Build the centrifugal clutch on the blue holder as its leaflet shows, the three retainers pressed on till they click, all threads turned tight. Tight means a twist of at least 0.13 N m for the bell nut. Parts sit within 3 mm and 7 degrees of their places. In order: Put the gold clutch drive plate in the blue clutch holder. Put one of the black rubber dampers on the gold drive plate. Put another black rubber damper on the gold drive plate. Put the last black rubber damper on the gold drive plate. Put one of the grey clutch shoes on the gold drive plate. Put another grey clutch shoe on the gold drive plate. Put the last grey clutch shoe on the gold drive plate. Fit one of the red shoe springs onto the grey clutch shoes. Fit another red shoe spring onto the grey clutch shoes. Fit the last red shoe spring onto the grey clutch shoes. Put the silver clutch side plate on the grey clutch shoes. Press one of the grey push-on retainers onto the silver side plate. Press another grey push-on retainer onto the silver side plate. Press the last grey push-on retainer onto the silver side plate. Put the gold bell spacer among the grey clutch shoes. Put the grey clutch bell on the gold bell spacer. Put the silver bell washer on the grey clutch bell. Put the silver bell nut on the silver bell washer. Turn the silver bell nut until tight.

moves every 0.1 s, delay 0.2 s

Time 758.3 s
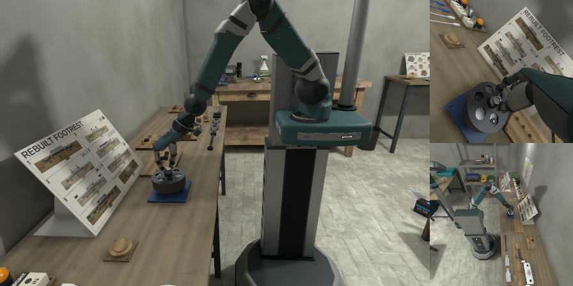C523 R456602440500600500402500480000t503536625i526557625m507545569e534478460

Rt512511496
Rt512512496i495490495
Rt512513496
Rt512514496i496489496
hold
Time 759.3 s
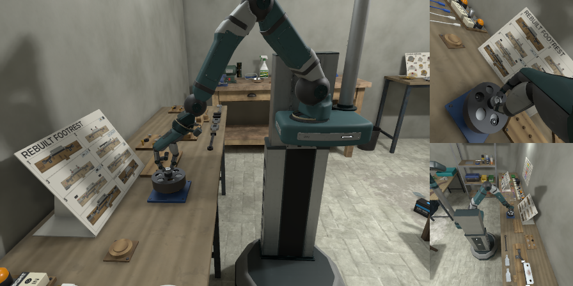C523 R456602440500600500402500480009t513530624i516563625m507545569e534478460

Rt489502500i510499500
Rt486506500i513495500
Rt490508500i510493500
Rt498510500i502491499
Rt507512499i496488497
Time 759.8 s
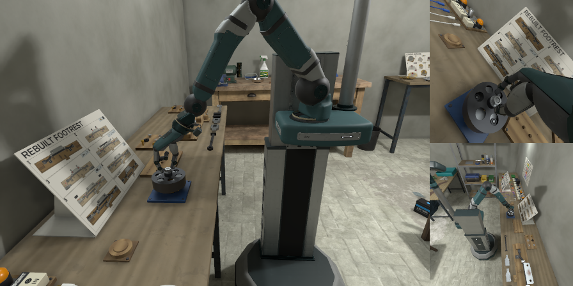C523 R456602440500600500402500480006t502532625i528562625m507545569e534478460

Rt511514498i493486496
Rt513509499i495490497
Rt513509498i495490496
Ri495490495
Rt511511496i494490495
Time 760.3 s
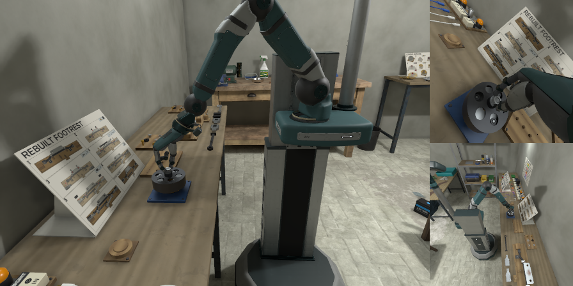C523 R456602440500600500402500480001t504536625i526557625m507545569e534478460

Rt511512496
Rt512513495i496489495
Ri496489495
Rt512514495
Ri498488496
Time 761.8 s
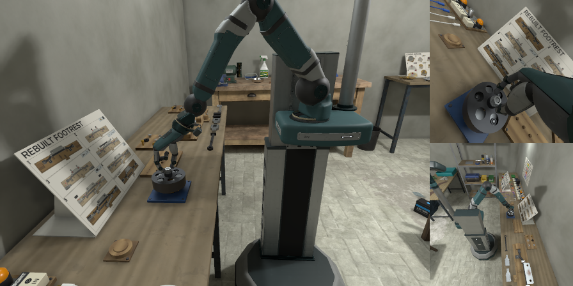C523 R456602440500600500402500480003t501534624i529560625m507545569e534478460

Rt513510499i494490497
hold
Rt512510498i495490496
Rt512511497
Rt512511496i495489495
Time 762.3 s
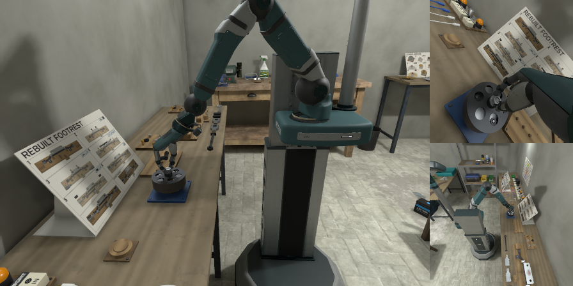C523 R456602440500600500402500480001t505535625i525558625m507545569e534478460

Rt512512496i495489495
Rt512513495i495489495
Rt512514495
hold
Rt508500500i498502500
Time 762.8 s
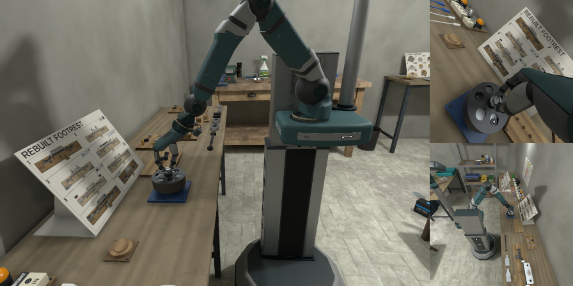C523 R456602440500600500402500480004t508533624i518560625m507545569e534478460

Rt508497500i498504500
Rt507496500i498506500
Rt502497500i500504500
Rt494499500i505502500
Rt488503500i511498500
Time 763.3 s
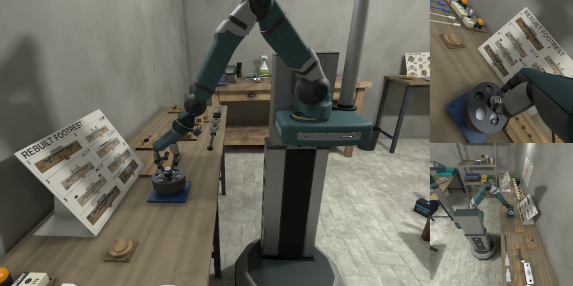C523 R456602440500600500402500480012t516529624i515565625m507545569e534478460

Rt486507500i513494500
Rt491508500i509493500
Rt500510500i501491499
Rt508513499i495488497
Rt511514497i493486495
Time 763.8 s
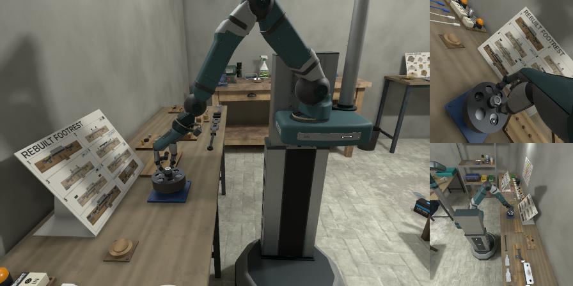C523 R456602440500600500402500480001t501535625i529559625m507545569e534478460

Rt512509499i494490497
Rt513509498i495490496
Ri495490496
Rt512511496i495490495
Rt512512496
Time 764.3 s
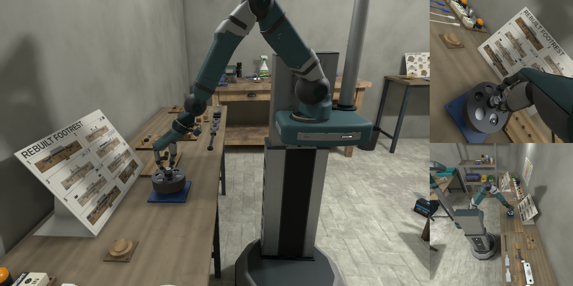C523 R456602440500600500402500480002t506535625i525558625m507545569e534478460

Rt512513495i496489495
Rt512514495i496489495
hold
hold
Rt507499500i498503500
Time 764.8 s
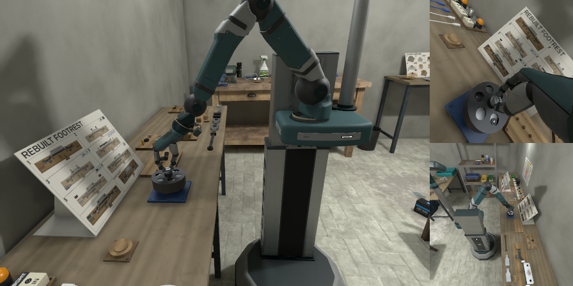C523 R456602440500600500402500480004t509533624i518560624m507545569e534478460

Rt507496500i498506500
Rt506496500
Rt498498500i503503500
Rt491501500i509499500
Rt487505500i513495500
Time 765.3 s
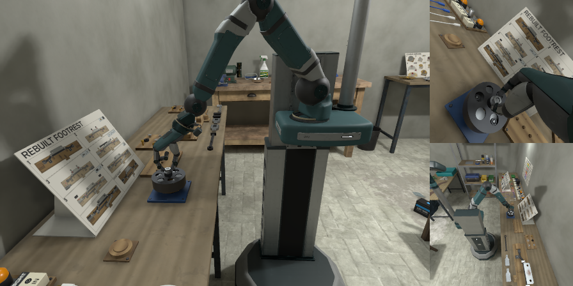C523 R456602440500600500402500480012t515529624i516566624m507545569e534478460

Rt488507500i511494500
Rt496509500i504492500
Rt505512499i497489498
Rt511514498i493486496
Rt513509499i494490497
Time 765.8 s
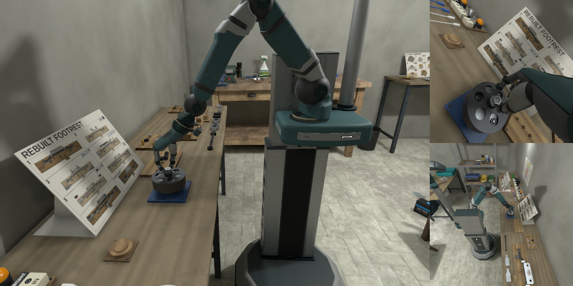C523 R456602440500600500402500480000t502536625i528557625m507545569e534478460

hold
Rt513509498i496490496
Rt513511497i496490495
Rt513511496i495490495
Rt514512496i495489495
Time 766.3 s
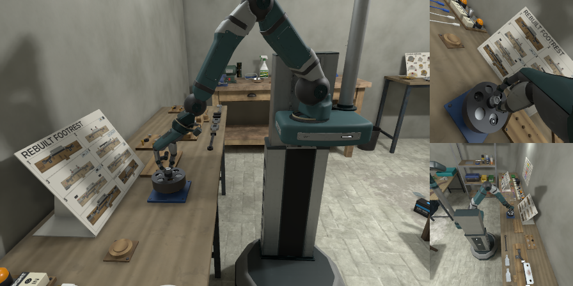C523 R456602440500600500402500480001t505535625i524558625m507545569e534478460

Rt512513495i495489495
Rt512514495
hold
Rt507499500i498502500
Rt507497500i498505500
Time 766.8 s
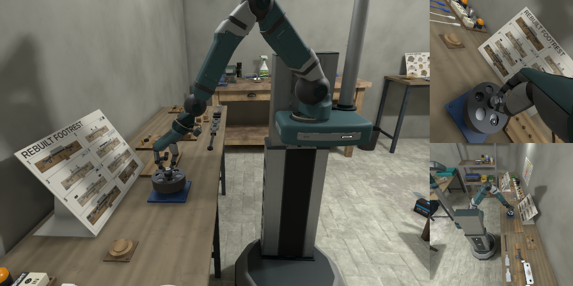C523 R456602440500600500402500480004t509533624i517560624m507545569e534478460

Rt506496500i498506500
Rt500498500i501504500
Rt493500500i507501500
Rt488504500i512497500
Rt487507500i512494500
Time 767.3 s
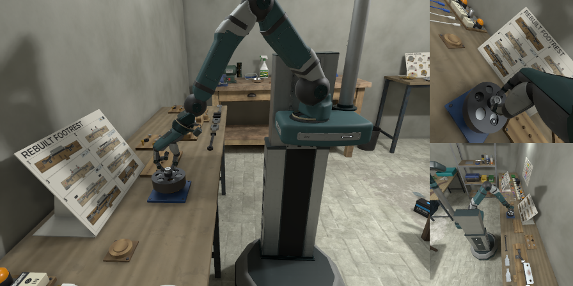C523 R456602440500600500402500480012t513528624i517566625m507545569e534478460

Rt493508500i507492500
Rt502510499i500490498
Rt509513498i494487496
Rt511514498i493487496
Rt513509499i495490497
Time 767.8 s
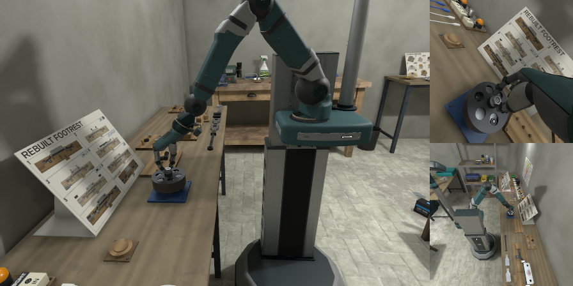C523 R456602440500600500402500480000t502537624i527557624m507545569e534478460

Ri496490496
Rt513510498i496490496
Rt513511496i495490495
Rt513512496i495489495
Rt513513495i495489495
hold
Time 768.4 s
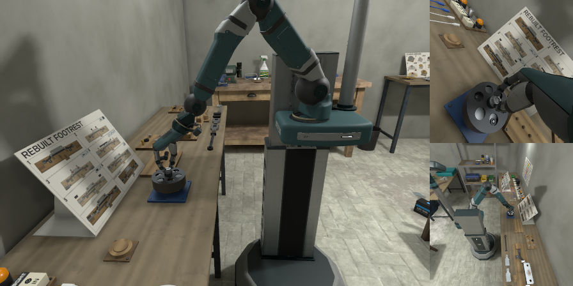C523 R456602440500600500402500480003t507534625i522559625m507545569e534478460

Rt512514495
hold
Rt508498500i498504500
Rt507495500i498507500
Rt504496500
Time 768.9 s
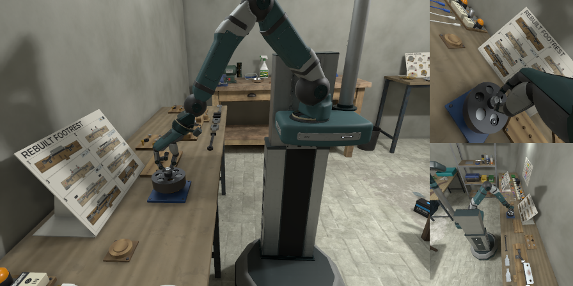C523 R456602440500600500402500480006t510532624i517561625m507545569e534478460

Rt497498500i504503500
Rt489502500i509498500
Rt486506500i512494500
Rt490508500i510493500
Rt498509500i503492499
